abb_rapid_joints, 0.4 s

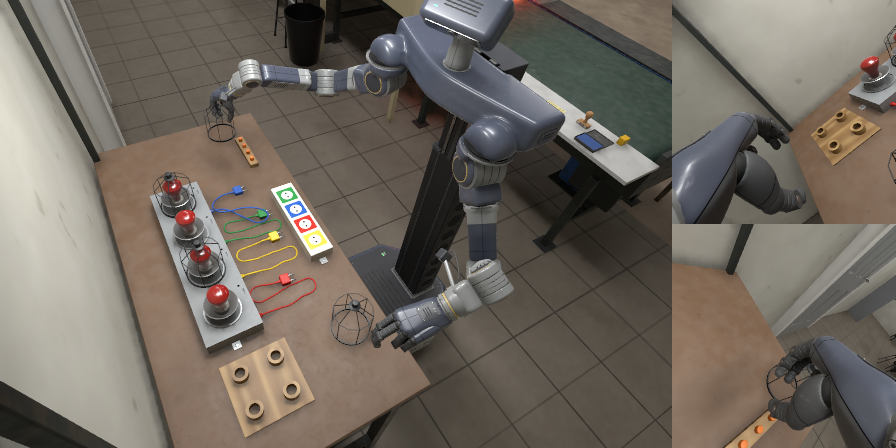R joints 74 60 -65 86 23 -85 52, 495 -545 197, 3 -5 -100, 54 -84 6, 28, tips 15 26 124, 24 68 125, 6 68 125, -10 40 66, -22 39 60. L joints 78 39 -31 107 61 -88 -25, 450 430 278, 34 -5 -94, -93 14 -34, 62, tips 15 -8 125, 24 -86 126, 6 -85 126, -10 -41 66, -21 -39 60. Torso joints 625. Base. Camera 778 667 1117, -34 -52 -78, -87 48 6
T_ROB_R: MoveAbsJ [73.9,59.9,-64.7,85.9,23.3,-85.2,52.3], vmax, fine, tool0;
T_ROB_R: g_MoveTo 27.8;
T_ROB_R: Set_thumb [15.2,25.6,124.4];
T_ROB_R: Set_index [23.9,68.4,124.9];
T_ROB_R: Set_middle [6.1,68.4,125.0];
T_ROB_R: Set_ring [-9.8,40.2,66.2];
T_ROB_R: Set_little [-21.6,39.0,59.9];
T_ROB_L: MoveAbsJ [77.9,38.8,-31.2,106.7,60.9,-87.7,-25.3], vmax, fine, tool0;
T_ROB_L: g_MoveTo 62.1;
T_ROB_L: Set_thumb [15.4,-8.4,124.5];
T_ROB_L: Set_index [23.8,-85.5,125.7];
T_ROB_L: Set_middle [6.0,-85.4,125.7];
T_ROB_L: Set_ring [-10.0,-40.7,66.4];
T_ROB_L: Set_little [-21.5,-38.7,59.9];
Set_torso [625.3];
Set_base [0.0,0.0,0.0];

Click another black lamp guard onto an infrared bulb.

T_ROB_R: MoveAbsJ [72.1,64.1,-59.9,67.0,21.2,-79.4,52.9], vmax, fine, tool0;
T_ROB_R: Set_thumb [15.4,25.7,124.4];
T_ROB_R: Set_index [23.9,68.5,124.8];
T_ROB_R: Set_middle [6.0,68.8,125.0];
T_ROB_R: Set_ring [-9.8,40.2,66.7];
T_ROB_R: Set_little [-21.4,38.8,60.2];
T_ROB_L: MoveAbsJ [77.9,38.7,-31.2,106.7,60.8,-87.6,-25.4], vmax, fine, tool0;
T_ROB_L: g_MoveTo 61.9;
T_ROB_L: Set_thumb [15.5,-8.3,124.5];
T_ROB_L: Set_index [24.5,-85.9,125.7];
T_ROB_L: Set_middle [6.5,-85.4,125.7];
T_ROB_L: Set_ring [-10.0,-40.7,65.8];
T_ROB_L: Set_little [-21.1,-39.2,59.5];
Set_base [0.1,-0.1,0.0];
